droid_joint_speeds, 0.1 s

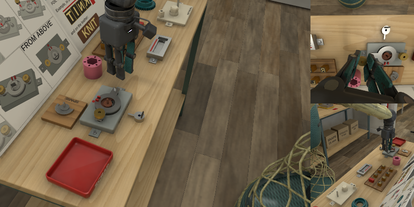R joints 132 39 35 101 -60 -63 -92, 758 -279 81, 0 0 -100, 75 66 0, 21. Torso joints 572. Camera 851 293 567, -22 -65 -73, -97 24 8

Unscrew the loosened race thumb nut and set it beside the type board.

[0.25, -0.02, -0.44, 0.15, 0.12, 0.24, 1.75, 1.00, -0.007]
